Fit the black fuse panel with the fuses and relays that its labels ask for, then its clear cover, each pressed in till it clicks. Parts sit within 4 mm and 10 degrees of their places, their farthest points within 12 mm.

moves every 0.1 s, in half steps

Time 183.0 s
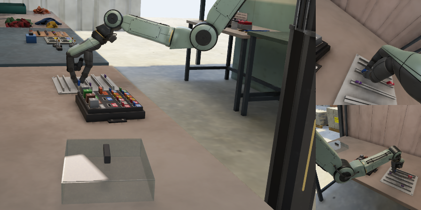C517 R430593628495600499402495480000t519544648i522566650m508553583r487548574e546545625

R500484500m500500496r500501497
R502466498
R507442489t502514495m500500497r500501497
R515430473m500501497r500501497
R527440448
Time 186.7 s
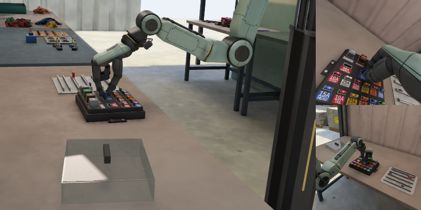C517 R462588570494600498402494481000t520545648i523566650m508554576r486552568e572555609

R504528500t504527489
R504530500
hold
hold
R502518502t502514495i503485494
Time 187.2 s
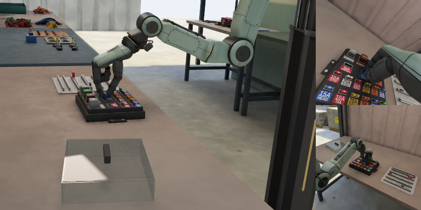C517 R462589570494600498402493482000t519545648i522566650m508554576r486552568e573555609

R500510500t501500500i500499500
R500504500t500499500i500501500
R500500500
R500496500t500500499i500500499
R498492500t500499500i500501500
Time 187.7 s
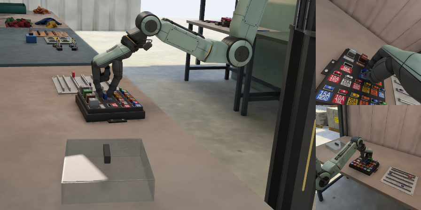C517 R462588570495600499402495481000t519543648i522568650m508554576r486552568e572555609

R498480502t500495500i499505500m500500501r500500501
R495470510t500491501i498510500m500501504r500498505
R482468537t500491501i498508500m500498508r500499506
R468474565t500496501m500499505r500499506
R460486585m500499508r500499506
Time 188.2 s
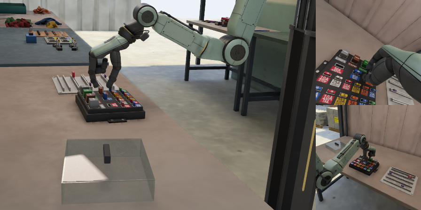C517 R459582578495600499402495481012t519534649i521577650m508553582r486551573e568554610

R455496592m500500506r500498505
R455500596m500500506r500498505
R455500594
R455498594
R455500594
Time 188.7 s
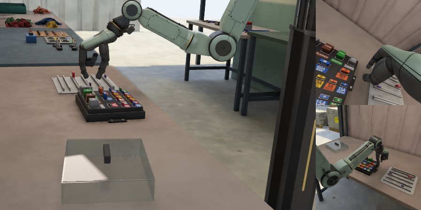C517 R446581603495600498402495481011t519535649i520577650m508553589r487548580e559552616

R455500594
R455500594
R455500594
R455500594
R455498594500498502500
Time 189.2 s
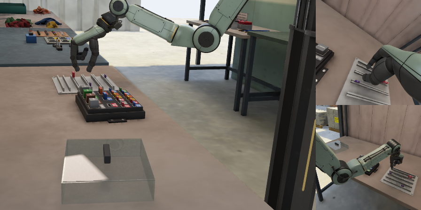C517 R434581630495600498402495481011t519535649i520577650m508553589r487548580e547546626

R455498594
R455500594502500500500
R457502592
R462508583
R467514569
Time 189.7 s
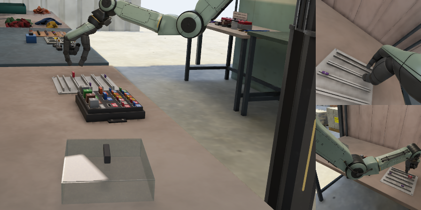C517 R422582655496600498402495480011t519535649i520577650m508553589r487548580e534535638

R480520542
R490522517
R498516504
hold
hold
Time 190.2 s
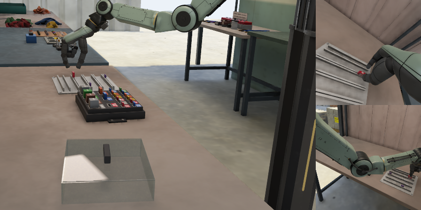C517 R419586661495600499402495480011t519535649i520577650m508553589r487548580e530532642

R502514496t500503500i500498500
R503526494t500506500i500495500
R503530494t500506500i501494500
R500524496t500506500i501494500
R500518498t500506500i501494500
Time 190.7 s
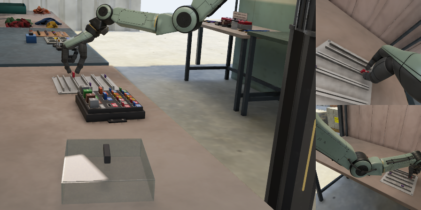C517 R419592660495600499402495480002t519541649i521572650m508553589r487548580e531532641

R500508500t500505500i500495500
R500502500t500506500i500494500
Rt500504499i500496499
Rt501509496i502491496m500500498r500500497
Rt502514494i503486494m500500496r500500496
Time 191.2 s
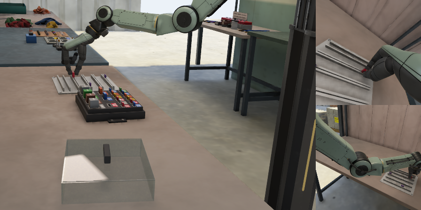C517 R419593660495600499402495480000t519545649i522568651m508553589r487548579e531532641

Rt502516494i503485494
Rm500500496r500500496
Rm500500496
Rm500500496r500500497
R500498500t502514495m500500496r500501497
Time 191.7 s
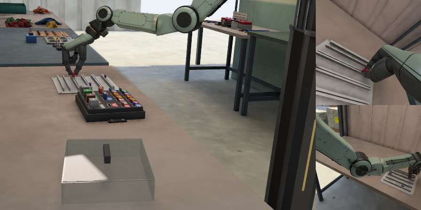C517 R419593660495600499402495480000t519546648i523567650m508553582r487548573e531532641

R500484500
R502464498m500500496r500501497
R507440487
R515428469m500501497r500501497
R526440442500500500500
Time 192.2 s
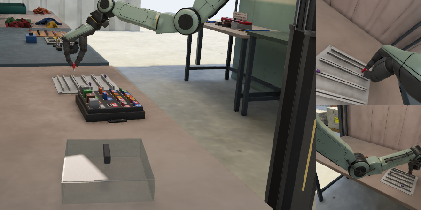C517 R421581657495600499402495480000t520546648i523567650m508553577r487550569e533534639

R536464417
R543486404m500500499r500502499
R545496402500502500500
R545500402
R545502402498500500500
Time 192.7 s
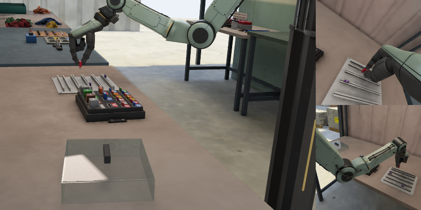C517 R432576632494600499402494482000t520546648i523567650m508554576r487552567e545545627

R545502402
R545502404500500500500
R545500404
R545500404498500500500
R545500404498500500500
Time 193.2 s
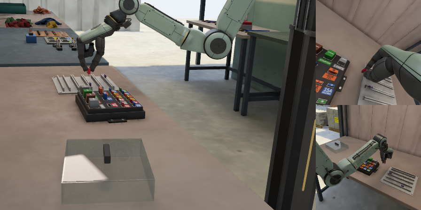C517 R444576605493600499402493482000t520546648i523567650m508554576r487552567e558551617

R545500404
R543500404500500500500
R543500404
R545502404
R545500404498500500500
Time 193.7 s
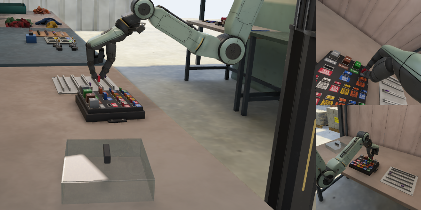C517 R457576579492600500402492482000t520546648i523567650m508554576r487552567e567554610

R545502404
R543506408500500502500
R538518419
R530530435498500500500
R518534462
